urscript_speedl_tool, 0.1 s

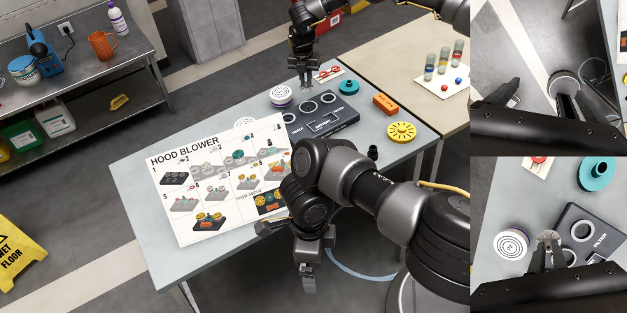R 76 993 1283, 0 100 1, 93 0 -38, 14. L 9 781 436, 0 100 0, 22 0 97, 110. Base. Camera 1100, -14 71 69, 98 19 0

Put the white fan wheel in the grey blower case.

speedl(in_tool([-0.190, 0.054, -0.001, -0.01, 0.02, -0.36]), a=5) # right
rq_move(254) # right
speedl(in_tool([0.000, 0.000, 0.000, 0.00, 0.00, 0.00]), a=5) # left
rq_move(0) # left
set_base([0.000, 0.000, 0.00])
